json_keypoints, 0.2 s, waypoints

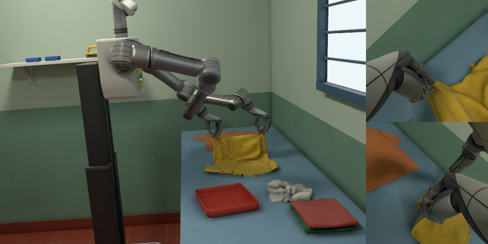R 491 171 950, 0 7 -100, 96 30 2, 0, tips 18 47 132, 26 61 136, 7 59 134, -12 55 131. L 764 170 950, 0 0 -100, -99 12 0, 0, tips 18 -45 133, 25 -60 135, 6 -60 135, -11 -55 131. Base. Camera 336 -1795 1482, -1 98 -22, 100 -1 -7
{"right": {"points": [491.1, 163.3, 1069.3, 481.4, 168.2, 949.4, 500.6, 174.1, 949.8], "thumb": [18.2, 47.3, 132.2], "index": [25.6, 60.8, 135.6], "middle": [6.7, 59.4, 134.0], "ring": [-11.8, 55.3, 131.4]}, "left": {"points": [764.6, 170.3, 1069.6, 754.3, 171.5, 949.6, 774.1, 169.1, 949.5], "thumb": [17.7, -44.5, 132.6], "index": [25.1, -59.7, 135.4], "middle": [5.9, -60.0, 134.5], "ring": [-11.5, -54.8, 131.3]}, "base": [0.0, 0.0, 0.000]}

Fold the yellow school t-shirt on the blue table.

{"right": {"points": [489.8, 210.0, 1023.8, 480.7, 213.9, 903.7, 500.1, 219.9, 904.2], "thumb": [18.1, 57.5, 128.2], "index": [23.5, 50.3, 131.6], "middle": [6.6, 58.1, 133.7], "ring": [-11.8, 55.2, 131.4]}, "left": {"points": [763.8, 216.7, 1023.6, 753.7, 217.5, 903.6, 774.0, 215.5, 903.6], "thumb": [18.8, -56.2, 128.1], "index": [23.1, -49.6, 131.5], "middle": [5.8, -56.4, 132.8]}, "base": [0.0, -0.2, -0.001]}
